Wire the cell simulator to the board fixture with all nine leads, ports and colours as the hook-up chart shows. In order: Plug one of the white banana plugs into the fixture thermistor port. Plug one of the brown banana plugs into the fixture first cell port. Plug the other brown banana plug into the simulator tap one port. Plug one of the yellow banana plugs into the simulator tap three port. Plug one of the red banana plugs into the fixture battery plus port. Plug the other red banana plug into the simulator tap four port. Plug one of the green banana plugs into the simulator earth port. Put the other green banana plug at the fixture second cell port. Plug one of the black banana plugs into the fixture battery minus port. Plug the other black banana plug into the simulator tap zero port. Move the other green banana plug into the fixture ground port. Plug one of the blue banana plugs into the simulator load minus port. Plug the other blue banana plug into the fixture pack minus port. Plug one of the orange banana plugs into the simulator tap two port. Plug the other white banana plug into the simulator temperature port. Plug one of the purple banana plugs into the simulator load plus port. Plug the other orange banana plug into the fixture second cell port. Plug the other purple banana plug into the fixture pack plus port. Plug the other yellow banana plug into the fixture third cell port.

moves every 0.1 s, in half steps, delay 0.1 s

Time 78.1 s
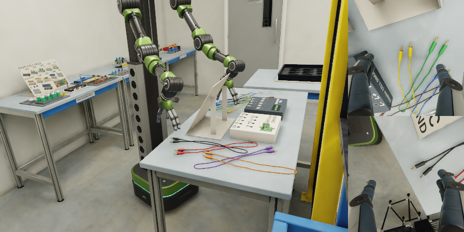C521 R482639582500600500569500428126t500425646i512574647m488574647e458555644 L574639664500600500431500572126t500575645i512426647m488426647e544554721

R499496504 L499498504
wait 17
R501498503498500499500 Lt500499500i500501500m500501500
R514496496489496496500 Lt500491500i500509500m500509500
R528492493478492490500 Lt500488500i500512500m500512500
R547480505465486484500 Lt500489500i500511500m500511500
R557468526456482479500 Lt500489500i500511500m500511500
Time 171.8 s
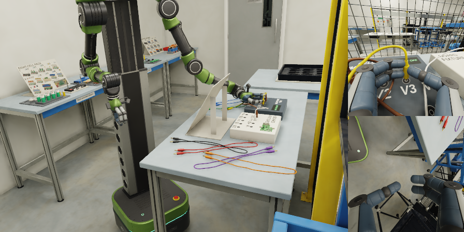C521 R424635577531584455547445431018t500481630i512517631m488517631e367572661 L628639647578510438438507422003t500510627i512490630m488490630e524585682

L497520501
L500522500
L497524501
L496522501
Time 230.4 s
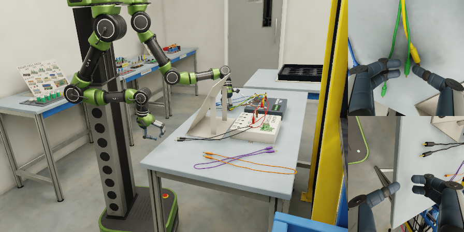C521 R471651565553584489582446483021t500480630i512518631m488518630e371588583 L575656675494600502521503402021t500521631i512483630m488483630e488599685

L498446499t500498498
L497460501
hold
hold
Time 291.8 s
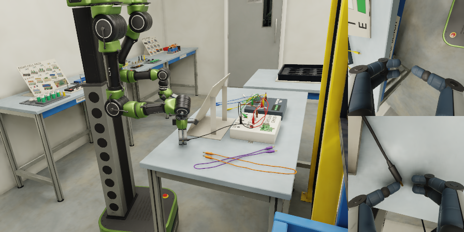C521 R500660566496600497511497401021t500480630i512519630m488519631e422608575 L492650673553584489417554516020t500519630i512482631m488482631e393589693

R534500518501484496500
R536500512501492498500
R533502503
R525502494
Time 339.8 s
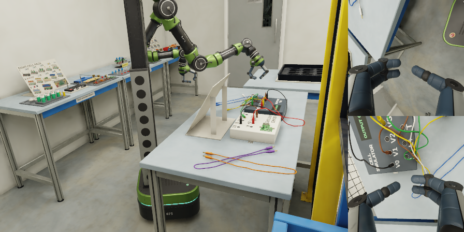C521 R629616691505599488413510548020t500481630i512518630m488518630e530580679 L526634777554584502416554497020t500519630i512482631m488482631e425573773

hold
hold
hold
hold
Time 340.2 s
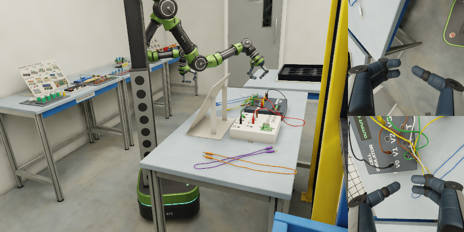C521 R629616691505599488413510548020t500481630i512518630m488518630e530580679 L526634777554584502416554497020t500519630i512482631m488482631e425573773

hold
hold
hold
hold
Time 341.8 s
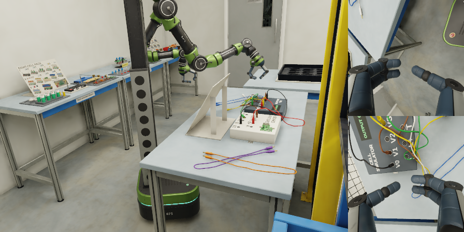C521 R629616691505599488413510548020t500481630i512518630m488518630e530580679 L526634777554584502416554497020t500519630i512482631m488482631e425573773

hold
hold
hold
hold
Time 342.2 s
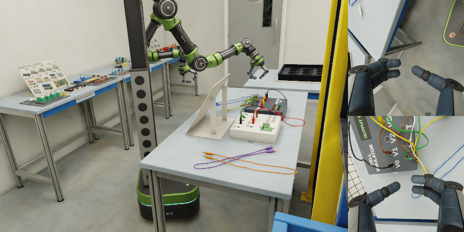C521 R629616691505599488413510548020t500481630i512518630m488518630e530580679 L526634777554584502416554497020t500519630i512482631m488482631e425573773

hold
hold
B501503502
B502513507
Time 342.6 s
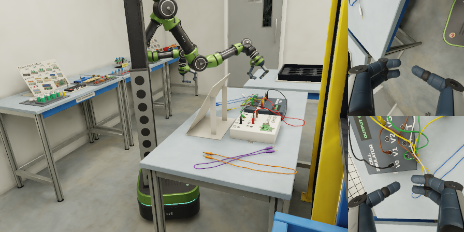C521 R629616691505599488413510548020t500481630i512518630m488518630e530580679 L526634777554584502416554497020t500519630i512482631m488482631e425573773

B504527515
B505540522
B507549528
B507556531
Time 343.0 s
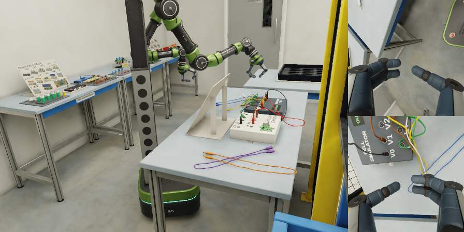C521 R631616706506599489411510544020t500481630i512518630m488518630e533579692 L525634787554584505416554494020t500519630i512482631m488482631e424573781

B507558533
B507555531
B507548528
B505539523
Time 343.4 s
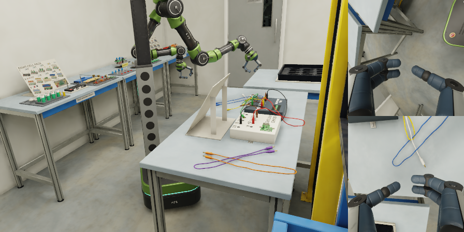C521 R633616748507599488407510536020t500481630i512518630m488518630e537580722 L520634819553584509417554485020t500519630i512482631m488482631e420572801

B504527516
B502513508
B506505505
B516506510
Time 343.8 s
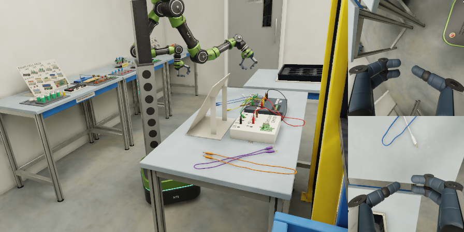C521 R632616768507599489406511531020t500481630i512518630m488518630e538580738 L516634834553584511418554481020t500519630i512482631m488482631e417572812

B529513518
B540519526
B549523531
B553525534
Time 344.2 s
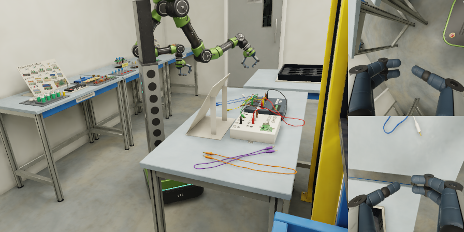C521 R640615780508599490404510527020t500481630i512518630m488518630e548579748 L521633840552584515419554478020t500519630i512482631m488482631e424573815

B552525534
B547523531
B539518525
B528513518
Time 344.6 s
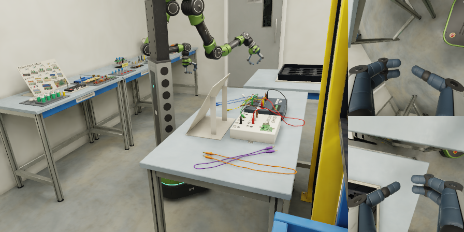C521 R658616815508599490402510517020t500481630i512518630m488518630e568580772 L533635863550585519421553470020t500519630i512482631m488482631e438573826

B515507510
hold
hold
hold
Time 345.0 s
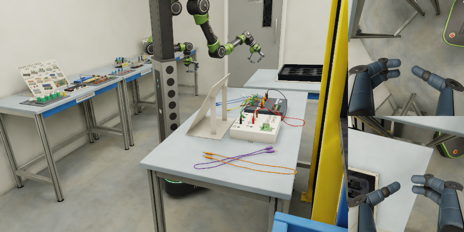C521 R663616827509599490401510514020t500481630i512518630m488518630e574580780 L536634871549584521422554467020t500519630i512482631m488482631e442572831

hold
hold
hold
hold
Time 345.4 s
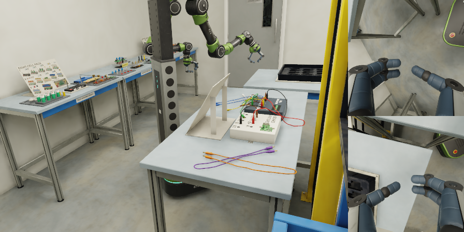C521 R662616826509599491401510514020t500481630i512518630m488518630e574579780 L535634870550584521422554467020t500519630i512482631m488482631e442573831

hold
hold
hold
R499498497
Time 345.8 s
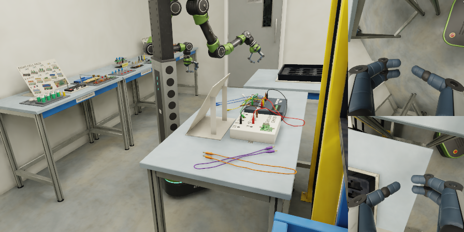C521 R662616826509599491401510514020t500481630i512518630m488518630e574580780 L536634870550584521422554467020t500519630i512482631m488482631e442572831

hold
R500502500 L500502500
R498510499e500512500 L498510499e500512500
R496524499e500526500 L496524499e500526500
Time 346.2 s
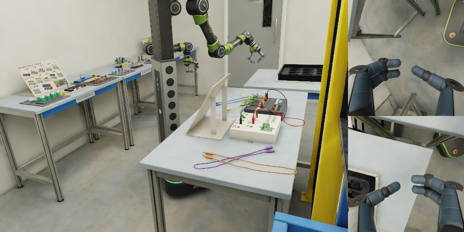C521 R662616826509599491401510514020t500481630i512518630m488518630e574579780 L536634870550584521422554467020t500519630i512482631m488482631e442573831

R497536497e500540500 L497536497e500540500
R499536497e500538500 L499536497e500540500
R498524499e502526501 L501524498e500528500
L500510500
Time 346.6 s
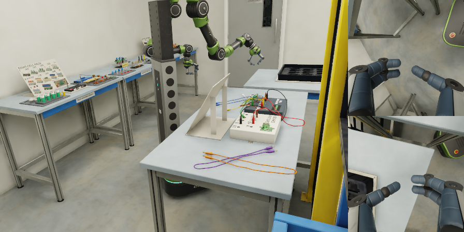C521 R662621826509599491401510514020t500481630i512518630m488518630e574585780 L536639870550584521422554467020t500519630i512482631m488482631e442578831

R498500499
hold
hold
R516484484500504500500
R536466468500510500500t500501500
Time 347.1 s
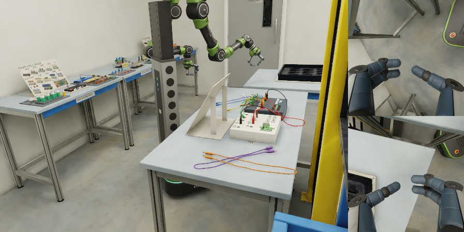C521 R662622826509599491401510514020t500481630i512518630m488518630e574586780 L536641870550584521422554467020t500519630i512482631m488482631e442579831

R557444439501518498500
R565432414503524499500
R565426389503528497500
R560424374503532497500
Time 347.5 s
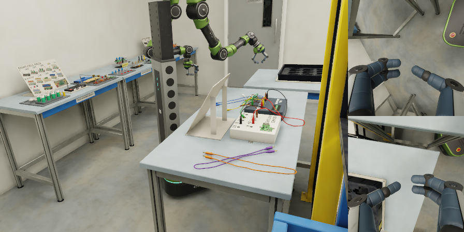C521 R670615818509599490403511522019t500482629i512518630m488518630e580584780 L536641870550584521422554467020t500519630i512482631m488482631e442579831

R548430364501536496500
R539434359501538496500
R528440355501542498500
R519446352503544499500
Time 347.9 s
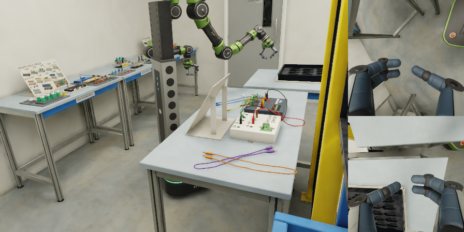C521 R680603795509599491410512542019t500482629i512518630m488518630e587582774 L536641870550584521422554467020t500519630i512482631m488482631e442579831

R512450352503546497500
R507454350501546496500
R498458349501546496500
R491464351501548496500
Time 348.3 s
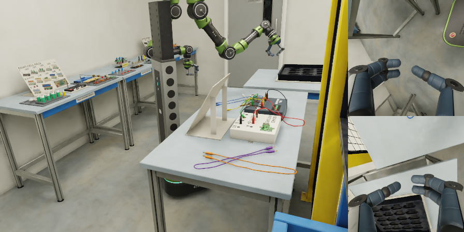C521 R683594770508599490424512564019t500482629i512518630m488518630e592580766 L536641870550584521422554467020t500519630i512482631m488482631e442579831

R487468352503550497500
R482470353503550497500
R478474353503552497500
R473476356501552498500
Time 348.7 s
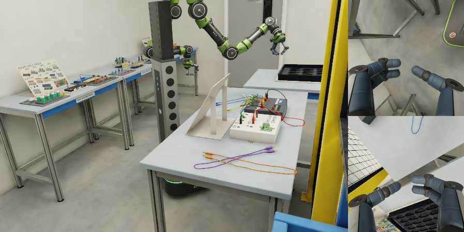C521 R682588744507599491447511584019t500482629i512518630m488518630e595579757 L536641870550584521422554467020t500519630i512482631m488482631e442579831

R469480356501552498500
R464484357501552496500
R460488357503552497500
R455490360503554497500
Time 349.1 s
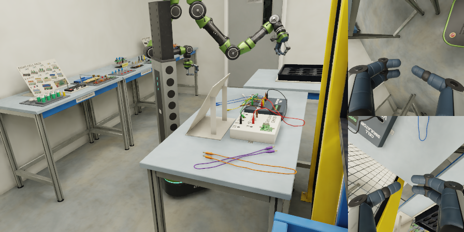C521 R677585719505599490475511596019t500482629i512518630m488518630e597578747 L536641870550584521422554467020t500519630i512482631m488482631e442579831

R452492361503554497500
R450494362501554496500
R445498363501554496500
R440500366501554496500
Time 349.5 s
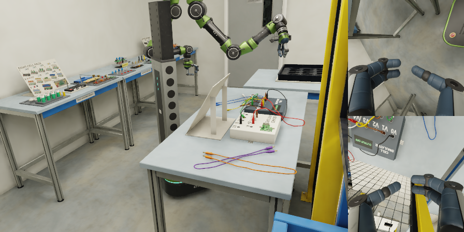C521 R670584694505600491507508599019t500482629i512518630m488518630e598576735 L536641870550584521422554467020t500519630i512482631m488482631e442579831

R435506368503552497500
R432508369503552497500
R430512371503552497500
R425514373503552497500
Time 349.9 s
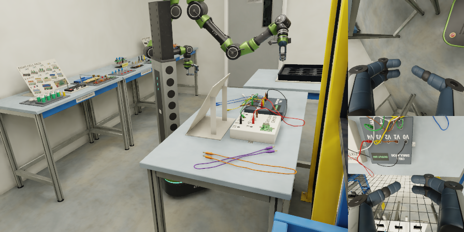C521 R659585671504600492538506592019t500482629i512518630m488518630e596573724 L536641870550584521422554467020t500519630i512482631m488482631e442579831

R420520376501552496500
R415522378501550496500
R410528381501550496500
R406534384503548497500
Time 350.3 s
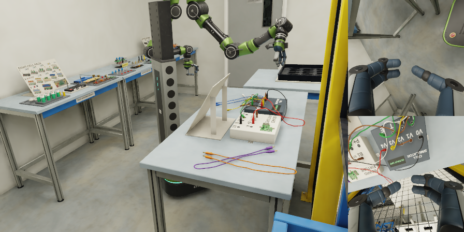C521 R646588648504600493565503576019t500482629i512518630m488518630e593570712 L536641870550584521422554467020t500519630i512482631m488482631e443579830

R401538388503548497500
R397544393503546497500
R392552400501544496500 L497500501
R388558407501544498500
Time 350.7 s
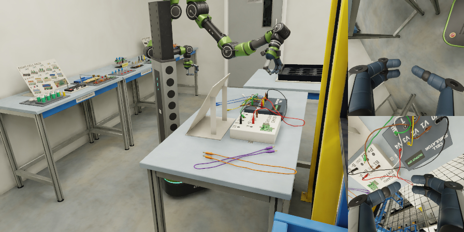C521 R630595628504600494584500554019t500482629i512518630m488518630e586567701 L536641870550584521422554467020t500519630i512482631m488482631e443579830

R384566418501542498500
R380574430501540498500
R380584444501536498500
R381592458501534496500
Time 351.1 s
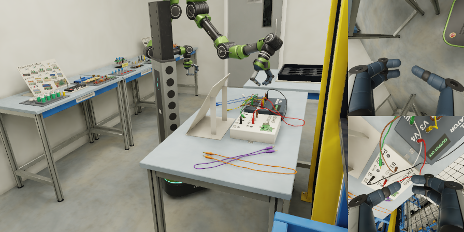C521 R611607613503600495595498531019t500482629i512518630m488518630e578566692 L536641870550584521422554467020t500519630i512482631m488482631e443579830

R395596475501528498500
R411594489501524498500
R437582500500516500500
R458568507500512500500
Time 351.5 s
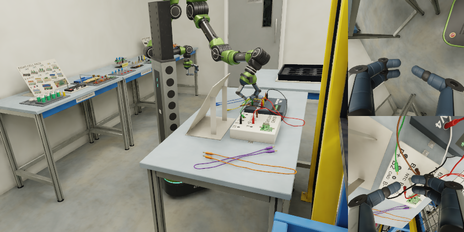C521 R592623607504600495599497513019t500482629i512518630m488518630e569569690 L536641870550584521422554467020t500519630i512482631m488482631e443579830

R479542506
hold
hold
hold
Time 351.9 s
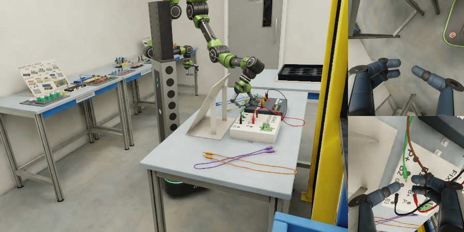C521 R587633607504600495600497508019t500482629i512518630m488518630e566570690 L536641870550584521422554467020t500519630i512482631m488482631e442579830

hold
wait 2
R500496506
hold
hold
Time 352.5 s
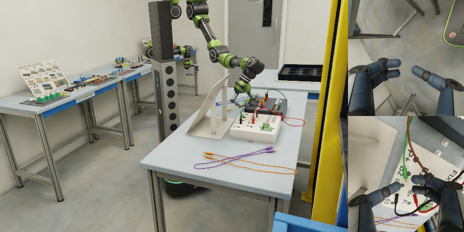C521 R587632608504600495600497508019t500482629i512518630m488518630e566571690 L536641870550584521422554467020t500519630i512482631m488482631e442579830

hold
hold
R499514502
R500530500500498500500
R499544502
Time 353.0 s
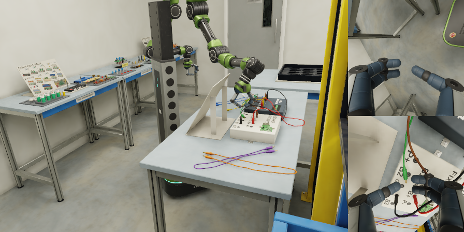C521 R587634608504600495600497508019t500482629i512518630m488518630e566571691 L536641870550584521422554467020t500519630i512482631m488482631e442579830

R500546500
R499544502
R497538501
R497532501
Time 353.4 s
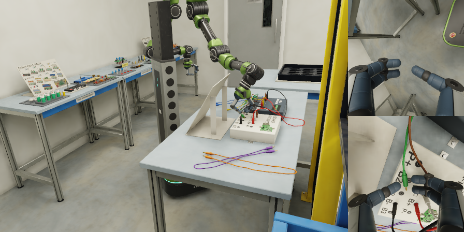C521 R587642608504600495600497509019t500482629i512518630m488518630e567569689 L536641870550584521422554467020t500519630i512482631m488482631e442579830

R499526502
R499524502
R499520504500498500500m500499500
R499516504
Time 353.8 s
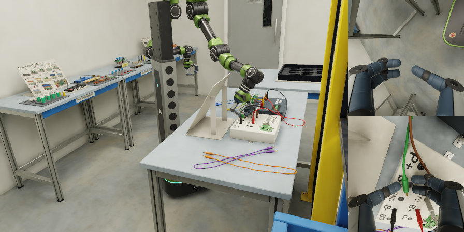C521 R587646608504600495600496509019t500482629i512518630m488519631e567568688 L536641870550584521422554467020t500519630i512482631m488482631e442579830

hold
Rt500498501m500498500
Rt500498502
hold
R501508504t500497503m500498500
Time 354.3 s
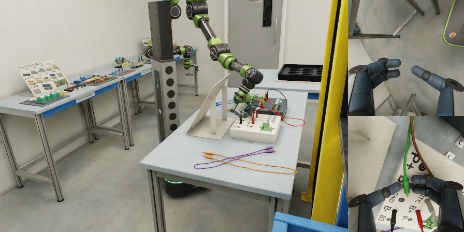C521 R586647607504600495599496510018t500483628i512518630m488518631e567567688 L535641870550584521422554467020t500519630i512482631m488482631e442579831

R501502504
R501496504t500497503m500497499
Rt500497503
R500498506
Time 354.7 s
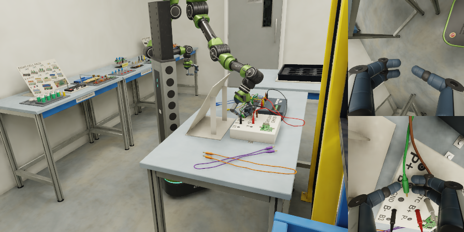C521 R587646608504600495599496510019t500482630i512518630m488517631e567568688 L536641870550584521422554467020t500519630i512482631m488482631e442579831

R497506508m500499500
R497514508
hold
Rt500498501
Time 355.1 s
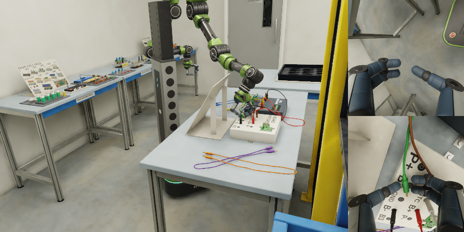C521 R587646608504600494599496510018t500482630i512518630m488516630e567568689 L536641870550584521422554467020t500519630i512482631m488482631e442579830

Rm500501500
R500512506
hold
Rt500502502i500496500m500495500
Rt500504501i500495500
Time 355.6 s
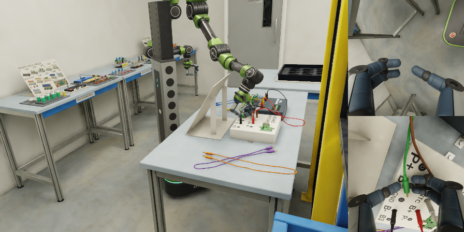C521 R586646608504600495599496510018t500482629i512518630m488518631e567568688 L536641870550584521422554467020t500519630i512482631m488482631e442579831

Ri500495500m500495500
Rt500504501i500495500m500495500
Rt500504501i500495500m500495500
Rt500499501i500498500m500498500
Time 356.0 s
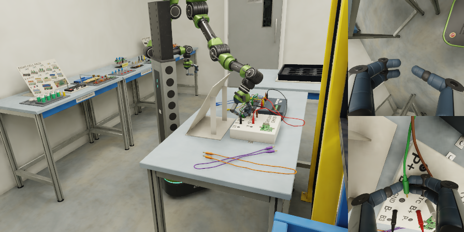C521 R586647608504600495599497510008t500487628i512512631m488512631e567568688 L535641870550584521422554467020t500519630i512482631m488482631e442579831

Rt500502499i500497498m500497498
Rt500506497i500495497m500494496
Rt500509496i500493496m500493496
Rt500508497
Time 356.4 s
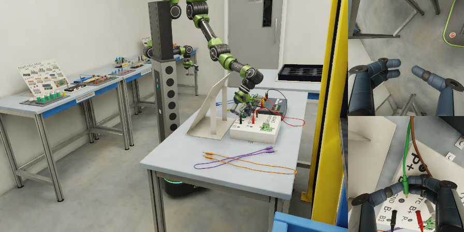C521 R586647608504600495599497510006t500488627i512511630m488511630e567568688 L535641870550584521422554467020t500519630i512482631m488482631e442579831

hold
hold
R501498504t500509495i500492496m500491496
R501488504t500510495i500491496
R499466502
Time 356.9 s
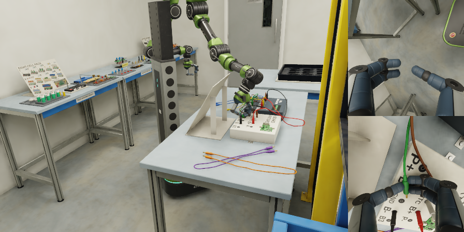C521 R586647608504600495599496510005t500488627i512511630m488510630e567568688 L536641870550584521422554467020t500519630i512482631m488482631e442579831

R499446497m500491495
R496430492498504499500
R494426487496508501500
R494426481492514499500
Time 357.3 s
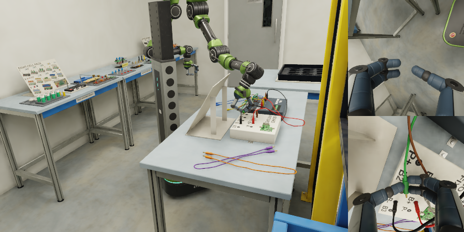C521 R586638607504600494600496509005t500489627i512511630m488510631e566570690 L536641870550584521422554467020t500519630i512482631m488482631e442579830

R494428475487518500500
R493432466483520501500
R490436461481522500500
R485440457481520500500
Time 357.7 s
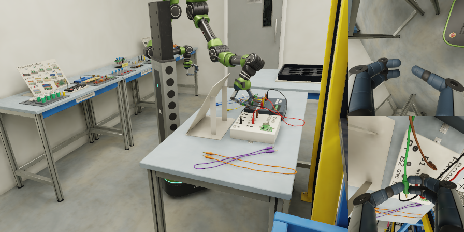C521 R585626602503599486600497498005t500489627i512511630m488510631e566569689 L536641870550584521422554467020t500519630i512482631m488482631e442579830

R482446454483518501500
R479452451485516501500
R476456445487514502500
R473462442487510502500
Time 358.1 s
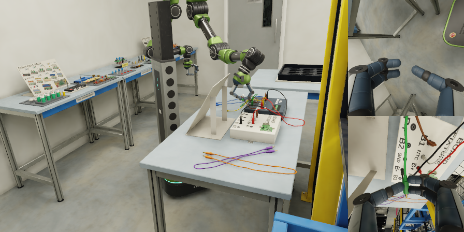C521 R582617593501597476599496488005t500489627i512511630m488510631e566565685 L536641870550584521422554467020t500519630i512482631m488482631e442579830

R471464442488508504500
R469468443489508502500
R470470445489508502500
R475476456489506501500
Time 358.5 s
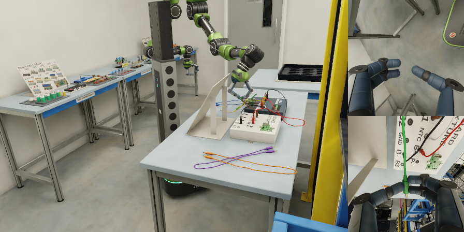C521 R577611583498595470598497483005t500489627i512511630m488510631e566557678 L536641870550584521422554467020t500519630i512482631m488482631e442579830

R482484471491504501500
R490490486
hold
hold
